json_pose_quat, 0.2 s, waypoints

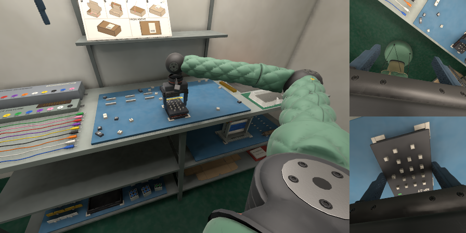R 620 -471 53, 0 0 -100, 37 93 0, 95. L 640 -27 436, 0 0 -100, 0 -100 0, 110. Base. Camera 127 -60 460, 62 -51 -60, -64 -77 0
{"right": {"position": [0.620, -0.471, 0.053], "rotation": [0.002, -0.186, -0.983, 0.000], "gripper": 0.095}, "left": {"position": [0.640, -0.027, 0.436], "rotation": [0.001, 1.000, 0.000, 0.001], "gripper": 0.110}, "base": [0.000, 0.000, 0.000]}

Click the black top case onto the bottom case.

{"right": {"position": [0.621, -0.471, 0.047], "rotation": [0.002, -0.189, -0.982, 0.000], "gripper": 0.086}, "left": {"position": [0.640, -0.026, 0.436], "rotation": [-0.001, 1.000, 0.000, -0.001]}, "base": [-0.001, 0.000, 0.000]}
